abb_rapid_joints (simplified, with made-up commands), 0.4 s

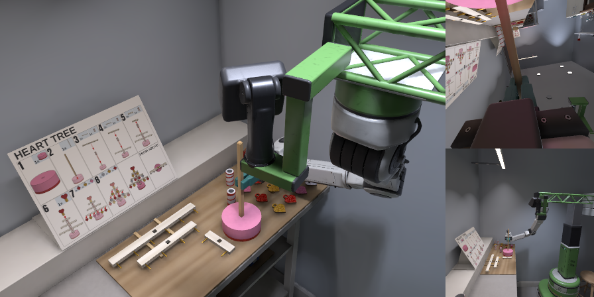R joints 96 46 -104 77 -42 88 -109, 688 -107 191, 14 99 0, -99 14 0, 11. Torso joints 502. Base. Camera 169 640 962, 50 -64 -58, -81 -59 -4
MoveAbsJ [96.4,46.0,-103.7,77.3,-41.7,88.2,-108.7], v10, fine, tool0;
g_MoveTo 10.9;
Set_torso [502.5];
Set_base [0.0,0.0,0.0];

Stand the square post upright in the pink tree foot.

MoveAbsJ [95.9,45.5,-103.9,75.4,-42.0,88.8,-110.1], v30, fine, tool0;
g_MoveTo 0.1;
